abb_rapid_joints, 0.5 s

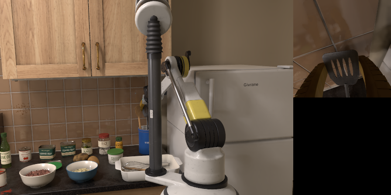R joints -50 49 116 -15 38 -157, 634 663 256, 63 51 -59, 60 -80 -6, 74. Torso joints 230. Camera -989 -427 625, 82 55 -15, 56 -83 -2
MoveAbsJ [-50.3,48.9,116.5,-14.9,37.8,-157.5], vmax, fine, tool0;
g_MoveTo 73.6;
Set_torso [229.8];

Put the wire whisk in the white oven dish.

MoveAbsJ [-51.0,46.4,117.5,-18.9,35.7,-155.1], vmax, fine, tool0;
g_MoveTo 70.8;
